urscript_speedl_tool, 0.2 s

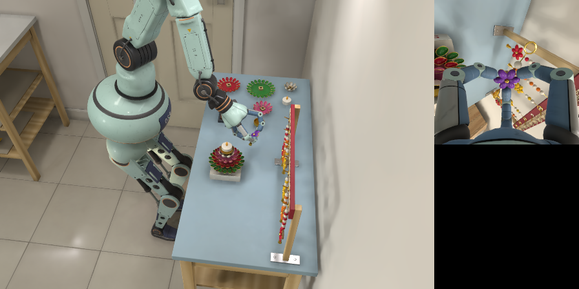R 129 991 958, 68 69 -24, 61 -72 -34, 36, tips 0 -26 132, 23 13 132, -22 12 132. Base. Camera 1145, 0 73 68, 100 1 0

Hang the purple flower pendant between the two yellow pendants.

speedl(in_tool([-0.145, 0.111, -0.011, -0.49, 0.23, 1.50]), a=5)
rq_move(217)
set_thumb([0.000, 0.000, 0.000])
set_index([0.000, 0.000, 0.000])
set_middle([0.000, 0.000, 0.000])
set_base([0.000, 0.000, 0.00])
